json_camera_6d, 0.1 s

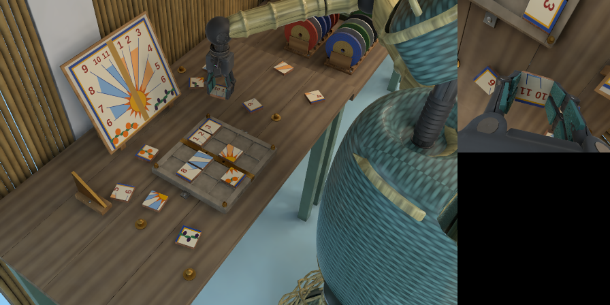R -28 -219 1570, 0 67 74, -92 -28 26, 56. Base. Camera 1095, 0 -67 -74
{"arm": {"position": [-0.028, -0.219, 1.570], "rotation": [-0.383, 0.687, -0.617, -0.924, -0.285, 0.256], "gripper": 0.056}, "base": [0.000, 0.000, 0.000]}

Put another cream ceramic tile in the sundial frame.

{"arm": {"position": [-0.050, -0.184, 1.538], "rotation": [-0.132, 0.731, -0.669, -0.991, -0.097, 0.089], "gripper": 0.053}, "base": [0.000, 0.000, 0.000]}
